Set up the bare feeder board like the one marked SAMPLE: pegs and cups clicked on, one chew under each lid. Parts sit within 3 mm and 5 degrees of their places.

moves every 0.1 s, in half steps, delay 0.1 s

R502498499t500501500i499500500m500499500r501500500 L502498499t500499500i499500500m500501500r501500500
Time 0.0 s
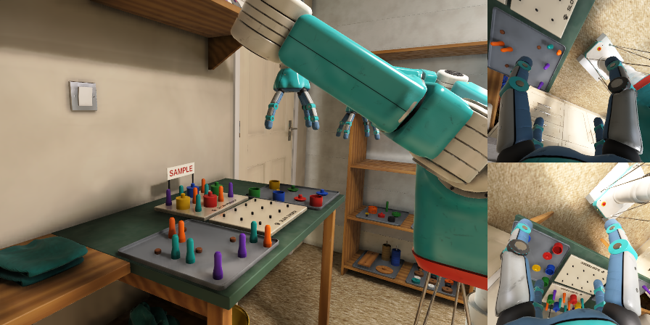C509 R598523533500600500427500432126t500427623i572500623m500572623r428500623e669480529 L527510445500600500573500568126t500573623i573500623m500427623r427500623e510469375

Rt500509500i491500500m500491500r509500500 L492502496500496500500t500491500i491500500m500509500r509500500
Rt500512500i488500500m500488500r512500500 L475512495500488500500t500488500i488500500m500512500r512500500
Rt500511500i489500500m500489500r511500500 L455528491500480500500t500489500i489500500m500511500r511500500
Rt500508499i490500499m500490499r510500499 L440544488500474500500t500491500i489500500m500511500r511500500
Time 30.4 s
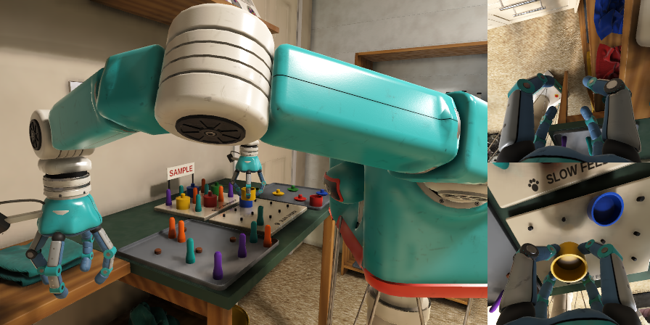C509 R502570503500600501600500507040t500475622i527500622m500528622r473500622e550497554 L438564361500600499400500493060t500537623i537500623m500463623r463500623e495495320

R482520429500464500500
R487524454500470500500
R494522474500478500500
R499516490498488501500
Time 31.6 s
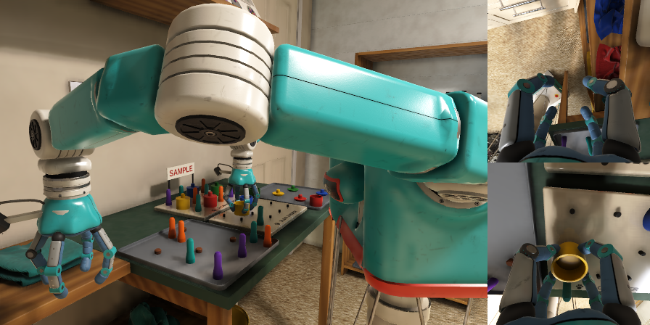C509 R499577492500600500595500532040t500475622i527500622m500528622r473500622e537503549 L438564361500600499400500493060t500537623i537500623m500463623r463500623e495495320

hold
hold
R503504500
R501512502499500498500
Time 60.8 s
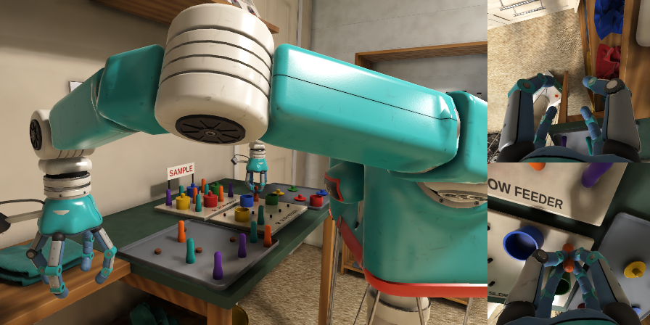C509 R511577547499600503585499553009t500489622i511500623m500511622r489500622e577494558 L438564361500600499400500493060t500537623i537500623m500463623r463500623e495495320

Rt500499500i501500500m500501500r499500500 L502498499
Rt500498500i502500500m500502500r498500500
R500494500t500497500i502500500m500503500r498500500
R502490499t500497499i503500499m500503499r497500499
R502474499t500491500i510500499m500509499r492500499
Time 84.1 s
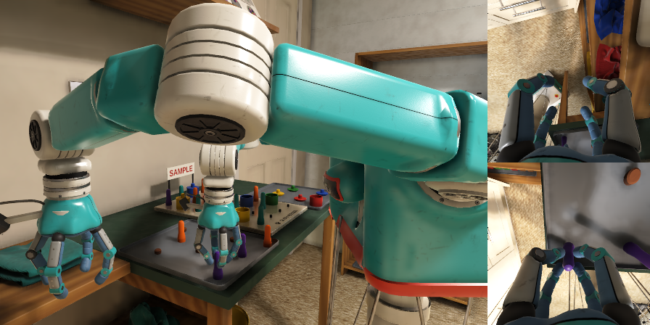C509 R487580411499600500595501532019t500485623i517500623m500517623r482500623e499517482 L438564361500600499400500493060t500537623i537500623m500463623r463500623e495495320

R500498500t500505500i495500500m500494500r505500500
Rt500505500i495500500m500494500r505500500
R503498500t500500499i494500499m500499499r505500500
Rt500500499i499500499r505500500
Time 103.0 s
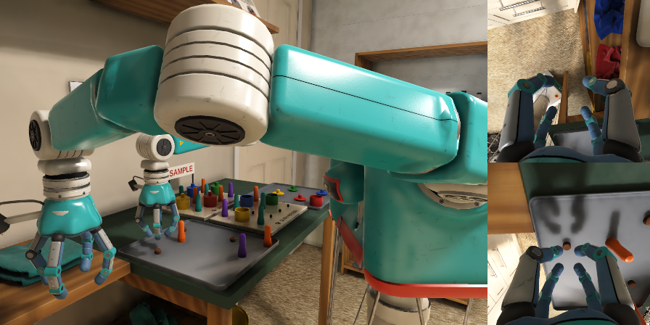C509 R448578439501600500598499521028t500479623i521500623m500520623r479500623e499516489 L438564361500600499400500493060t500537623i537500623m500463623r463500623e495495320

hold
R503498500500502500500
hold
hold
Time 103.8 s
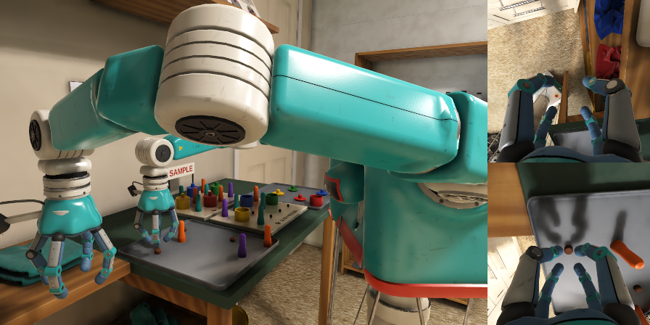C509 R447582439500600501598500521028t500479623i521500623m500520623r479500623e499519488 L438564361500600499400500493060t500537623i537500623m500463623r463500623e495495320

R501532502
R501520502
R502508499
hold
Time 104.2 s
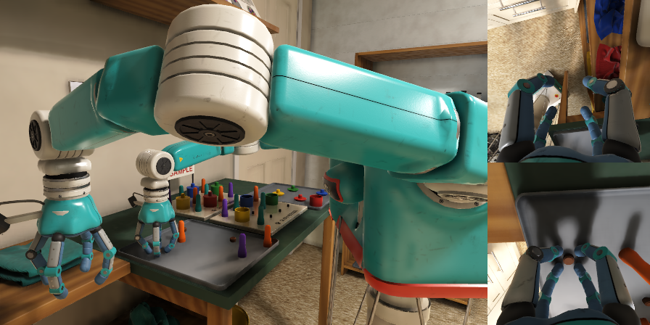C509 R447588439500600501598500521028t500479623i521500623m500520623r480500623e499521487 L438564361500600499400500493060t500537623i537500623m500463623r463500623e495495320

hold
Rt500504500i496500500m500496500r504500500
Rt500505500i495500500
Rt500505500m500495500r505500500
Rt500505500i495500500m500495500r505500500
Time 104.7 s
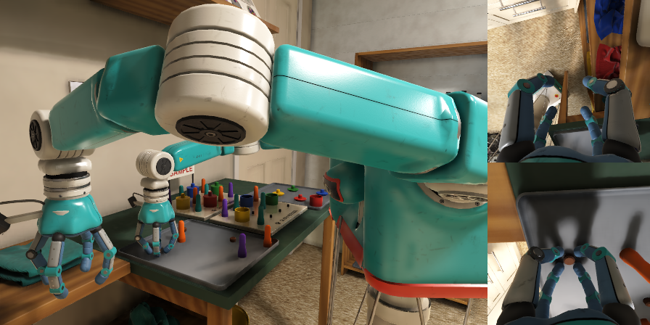C509 R447588439500600500598500521023t500482623i518500623m500518623r482500623e499521487 L438564361500600499400500493060t500537623i537500623m500463623r463500623e495495320

Rt500505500i495500500m500495500r504500500
Rt500505500i495500500m500495500r505500500
Rt500501500i495500500m500500501r505500500
Rt500502499i497500499m500497499r502500499
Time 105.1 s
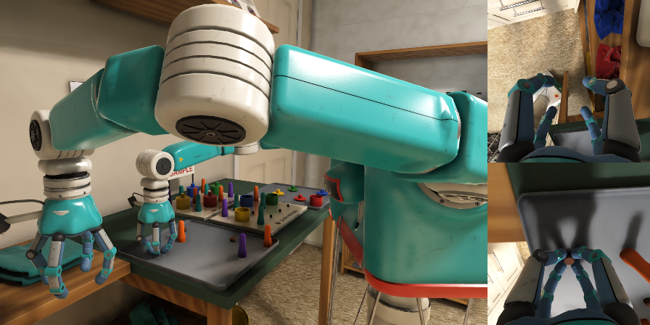C509 R447588439500600501598500521014t500487624i514500624m500514624r486500623e499521487 L438564361500600499400500493060t500537623i537500623m500463623r463500623e495495320

Rt500506497i491500496m500491496r507500496
Rt500510494i486500492m500486492r513500492
Rt500511494i485500491m500485491r515500492
hold
Rm500486493r513500493
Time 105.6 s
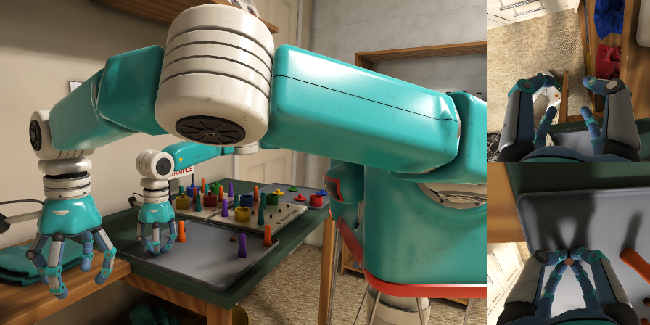C509 R447588439500600501598500521011t500488623i512500623m500513622r488500622e499521487 L438564361500600499400500493060t500537623i537500623m500463623r463500623e495495320

hold
hold
R504482502
R507460505
R517436520
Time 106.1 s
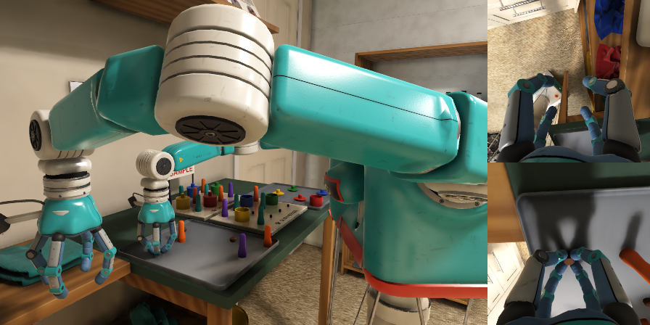C509 R447587439500600501598500521012t500488623i512500623m500513623r488500622e499521488 L438564361500600499400500493060t500537623i537500623m500463623r463500623e495495320

R532426538
R545430556
R554438567
R559448576499500498500
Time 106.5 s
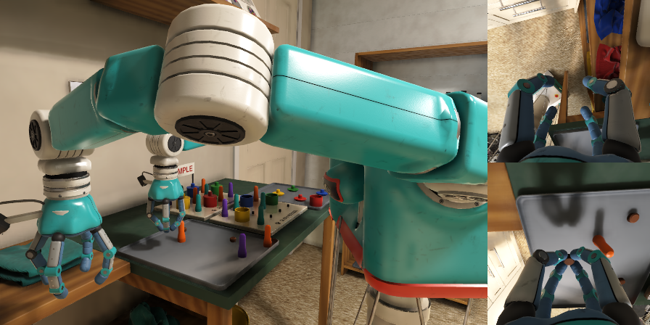C509 R453574446499600501598500521012t500488623i512500623m500513623r488500622e501512500 L438564361500600499400500493060t500537623i537500623m500463623r463500623e495495320

R563458580
R566468581
R566474581
R566478583
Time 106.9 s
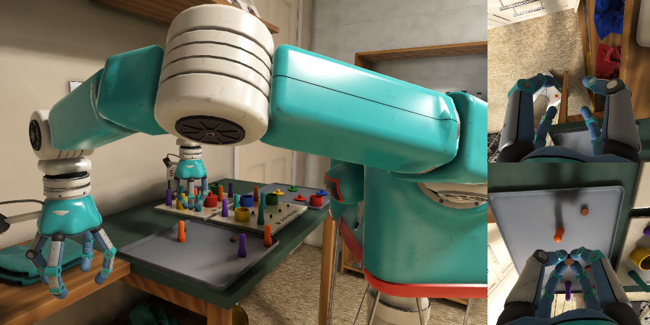C509 R466565463500600500598500521012t500488623i512500623m500513623r488500622e509506521 L438564361500600499400500493060t500537623i537500623m500463623r463500623e495495320

R567482585
R567486585
R566490583
R567494585e584482565
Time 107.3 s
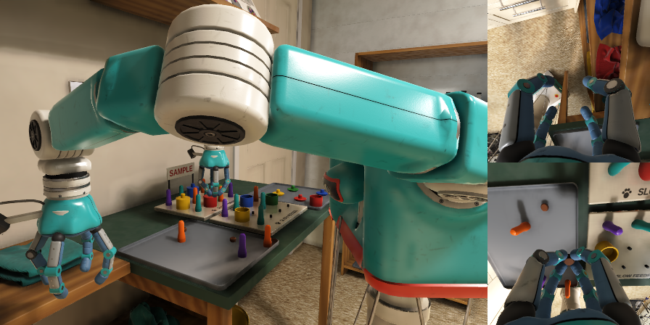C509 R482561483500600500598500521012t500488623i512500623m500513623r488500622e528502542 L438564361500600499400500493060t500537623i537500623m500463623r463500623e495495320

R567496585e594476562
R567498585
R567504585
R566504583
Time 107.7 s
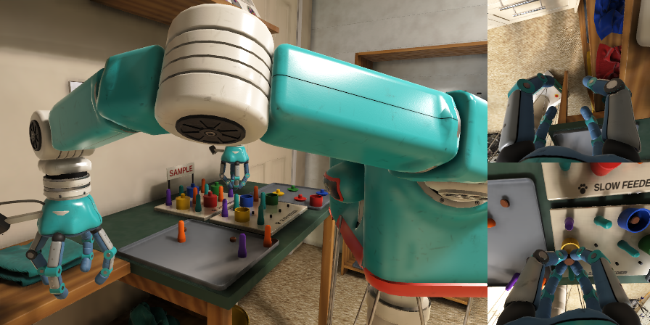C509 R495561499500600500598500521012t500488623i512500623m500513623r488500622e543499552 L438565361500600499400500493060t500537623i537500623m500463623r463500623e495495320

R567508582
R566510583
R567514585
R566520583
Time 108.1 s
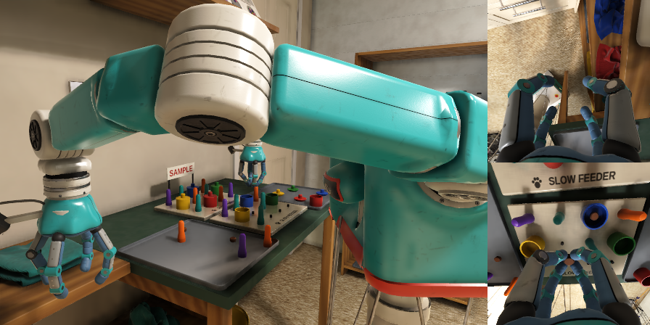C509 R509563517500600500598500521012t500488623i512500623m500513623r488500622e566494558 L438564361500600499400500493060t500537623i537500623m500463623r463500623e495495320

R563524580
R555526571
R545528556
R530528538
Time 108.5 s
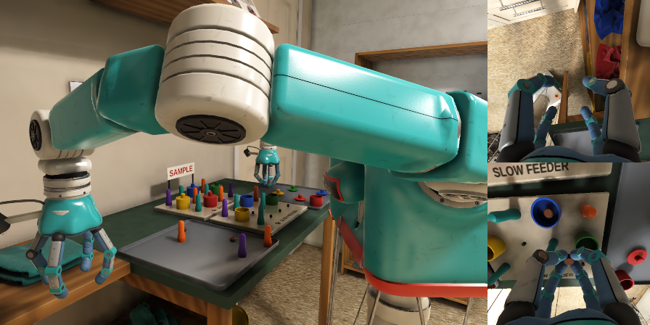C509 R523569535500600500598500521012t500488623i512500623m500513623r488500622e587488556 L438564361500600499400500493060t500537623i537500623m500463623r463500623e495495320

R517524520500500500500
R506516508
R503506503
hold
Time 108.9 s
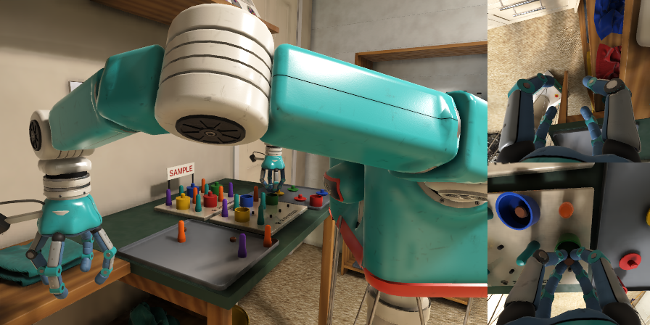C509 R526574539500600500598500521012t500488623i512500623m500513623r488500622e588487555 L438564361500600499400500493060t500537623i537500623m500463623r463500623e495495320

R502498499
hold
Rt500509495i487500493m500485492
R500500500
R499506498
R497514500
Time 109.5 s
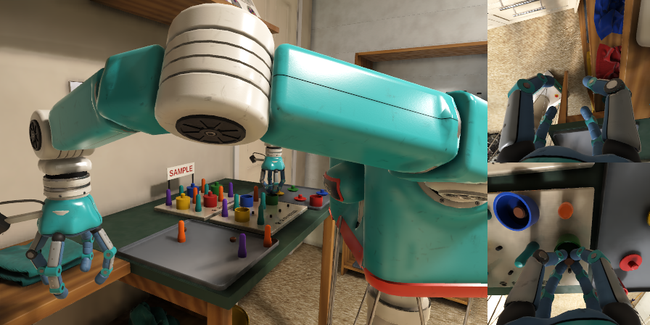C509 R526574539500600500598500521012t500488623i512500623m500513623r488500622e588488556 L438564361500600499400500493060t500537623i537500623m500463623r463500623e495495320

R497516500
R500516500
hold
hold
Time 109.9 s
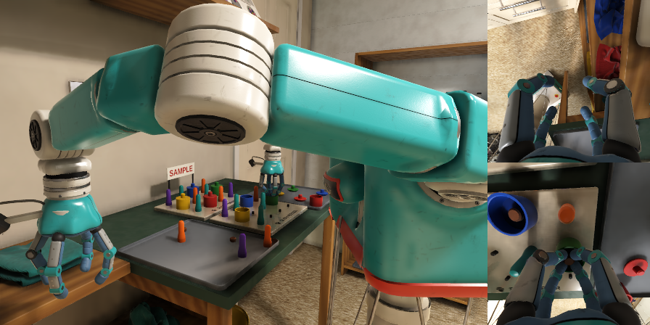C509 R525578539500600500598500521011t500488623i512500623m500513623r488500622e586489556 L438564361500600499400500493060t500537623i537500623m500463623r463500623e495495320

hold
Rt500507497i490500495m500489494r510500495
R503496500t500502499i496500498m500496498r503500498
Rt500499500i501500500m500501500r499500500
Rt500498500i502500500m500502500r498500500
R502498499t500497500i503500500m500503500r497500500
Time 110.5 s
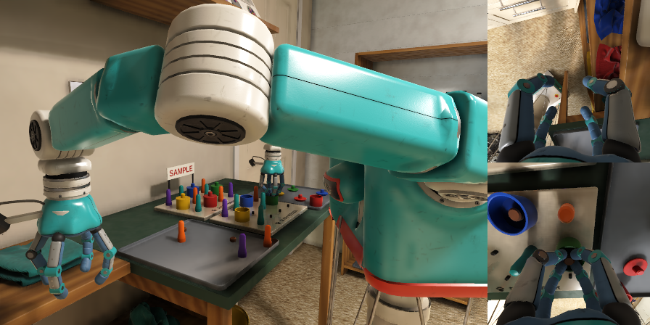C509 R525578539500600500598500521013t500487623i513500623m500513623r487500622e586489556 L438564361500600499400500493060t500537623i537500623m500463623r463500623e495495320

Rt500496500i505500500m500505500r495500500
Rt500493500i507500500m500507500r493500500
Rt500492500i508500501m500508501r491500501
Rt500491501i509500502m500509502r490500502
Rt500491502i509500502m500509502r490500503
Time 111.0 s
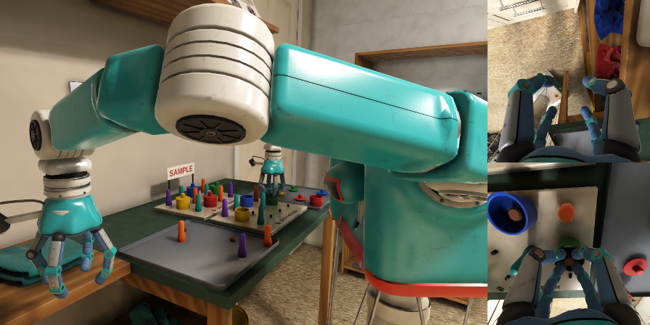C509 R526577539500600500598500521019t500484621i516500621m500516621r484500621e586489556 L438564361500600499400500493060t500537623i537500623m500463623r463500623e495495320

Rt500491503i509500503m500510503r490500504
Rt500488503i512500503m500513503r487500504
R500496500t500487504i513500503m500514504r485500504
R500492500t500484504i517500503m500517504r482500504
R500490500t500485504i516500503m500516504r482500504
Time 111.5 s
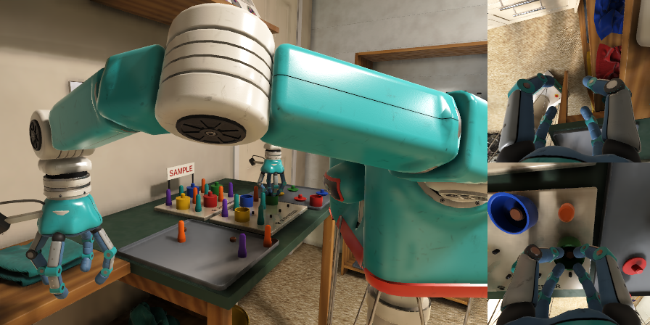C509 R525576539500600500598500521033t500477622i523500622m500522623r478500622e587488556 L438564361500600499400500493060t500537623i537500623m500463623r463500623e495495320

R502492499t500491502i513500502m500513502r485500503
R503492500t500504499i502500500r500500501
Rt500508498i494500499m500496499r508500498
Rt500507499i491500499m500491499r510500498
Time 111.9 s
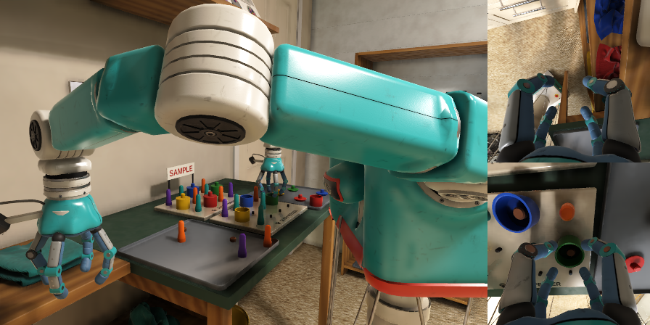C509 R526575538500600500598500521051t500470624i533500624m500534625r467500625e587488556 L438564361500600499400500493060t500537623i537500623m500463623r463500623e495495320

hold
Rm500494499
Rr502500500
R499488498
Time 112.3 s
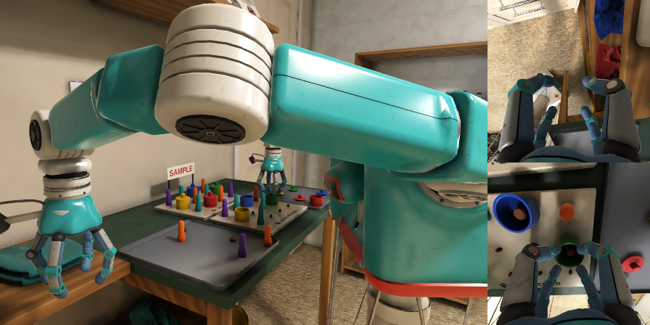C509 R525575538500600500598500521037t500475623i525500623m500525624r475500623e587488556 L438564361500600499400500493060t500537623i537500623m500463623r463500623e495495320

R495470494
R484452485498498501500
R468440469498494501500
R453442454500492500500t500502499i498500499m500498499r503500499
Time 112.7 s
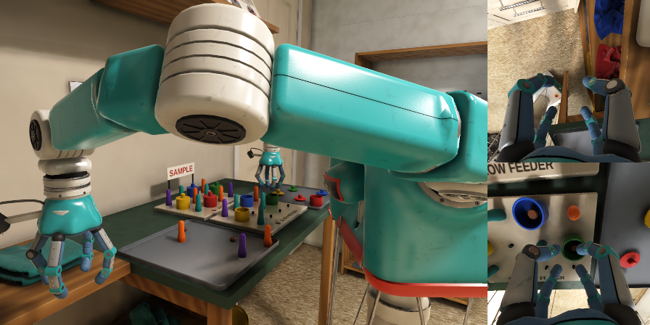C509 R523568536500600499598501522036t500475623i525500623m500525623r476500623e588487556 L438564361500600499400500493060t500537623i537500623m500463623r463500623e495495320

R440452441500490500500t500506498i492500497m500492497r508500497
R430468433500490500500t500501499i498500499m500498499r502500499
R426482431500490500500t500504499i494500498m500494498r506500498e393530501
R425494430500488500500t500500502i501500502m500501502r499500502e391524492
